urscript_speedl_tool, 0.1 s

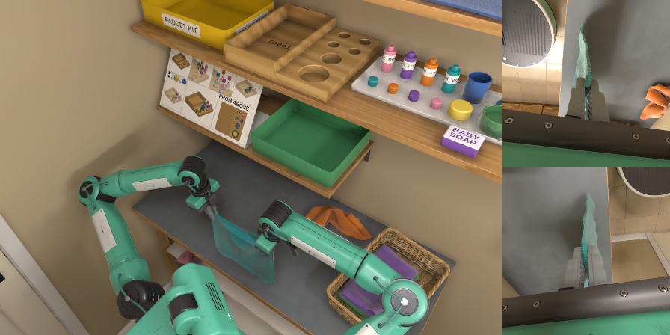R 18 1105 733, -9 98 19, -60 10 -79, 7. L -165 1104 870, 21 98 -3, 60 -10 79, 5. Base. Camera 1362, -3 71 70, 100 4 0

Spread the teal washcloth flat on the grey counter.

speedl(in_tool([0.013, 0.010, 0.004, 0.03, 0.10, -0.01]), a=5) # right
rq_move(245) # right
speedl(in_tool([0.011, -0.010, 0.008, 0.01, 0.07, 0.01]), a=5) # left
rq_move(254) # left
set_base([0.000, 0.000, 0.00])
